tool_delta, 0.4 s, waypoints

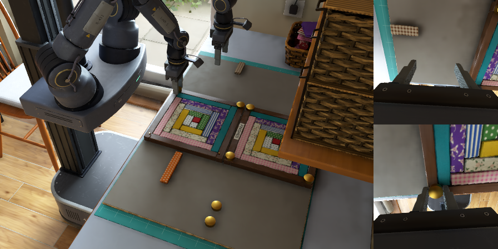R -41 929 1137, 0 100 0, -37 0 -93, 29. L 125 848 1231, 0 100 0, -37 0 -93, 79. Camera 1716, -1 70 71, 100 1 0

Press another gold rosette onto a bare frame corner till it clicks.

R500501498500500500515 L500500500500500500500
